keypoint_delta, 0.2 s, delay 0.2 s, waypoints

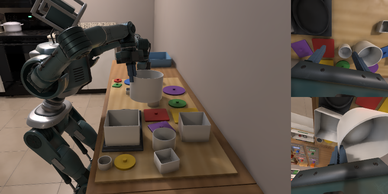R -55 328 894, 12 95 -29, 83 6 56, 3. L -18 445 1173, -1 100 0, 12 0 99, 84. Base. Camera 625, 0 42 91, 100 0 0

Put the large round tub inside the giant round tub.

R458511539501500502494500497 L518506553500499501505501501 B499500500
